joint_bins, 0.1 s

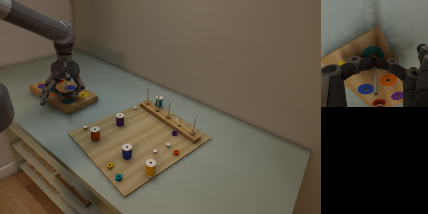R joints -69 81 -61 99 65 76 170, 541 244 59, -5 6 -100, -79 61 7, 0, tips 0 -14 156, 30 99 175, 0 8 159, -30 99 175. Torso joints 897. Base. Camera -55 -521 606, 76 37 -53, 49 -87 8

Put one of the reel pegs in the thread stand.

128 129 128 128 129 127 128 1 128 128 128 128 128 128 128 128 128 128 128 128 128 128 128 128
